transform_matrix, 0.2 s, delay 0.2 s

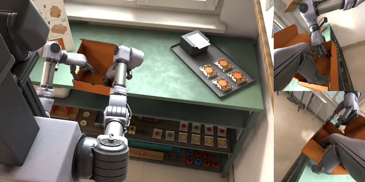R 625 -86 818, 1 -2 -100, 2 100 -2, 56, tips 15 12 124, 24 81 125, 5 84 125, -14 82 122, -36 83 110. L 612 59 886, 2 -19 -98, -39 90 -18, 45, tips 15 -6 124, 24 -87 126, 5 -43 74, -11 -40 66, -27 -37 59. Base. Camera -281 -364 1866, 64 12 -76, 16 -99 -2
right matrix: -1.000 0.016 0.011 0.625 0.016 1.000 -0.021 -0.086 -0.012 -0.021 -1.000 0.818; gripper: 0.056; thumb: 0.015 0.012 0.124; index: 0.024 0.081 0.125; middle: 0.005 0.084 0.125; ring: -0.014 0.082 0.122; little: -0.036 0.083 0.110
left matrix: -0.921 -0.389 0.020 0.612 -0.385 0.903 -0.191 0.059 0.056 -0.184 -0.981 0.886; gripper: 0.045; thumb: 0.015 -0.006 0.124; index: 0.024 -0.087 0.126; middle: 0.005 -0.043 0.074; ring: -0.011 -0.040 0.066; little: -0.027 -0.037 0.059
base: 0.000 0.000 0.000

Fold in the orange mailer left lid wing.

right matrix: -1.000 0.020 -0.011 0.615 0.021 0.997 -0.073 -0.089 0.010 -0.073 -0.997 0.793; gripper: 0.059; index: 0.024 0.083 0.126; middle: 0.005 0.089 0.128; ring: -0.014 0.083 0.121; little: -0.036 0.084 0.110
left matrix: -0.923 -0.383 -0.016 0.619 -0.381 0.921 -0.085 0.051 0.047 -0.072 -0.996 0.845; index: 0.024 -0.086 0.126; ring: -0.011 -0.040 0.067
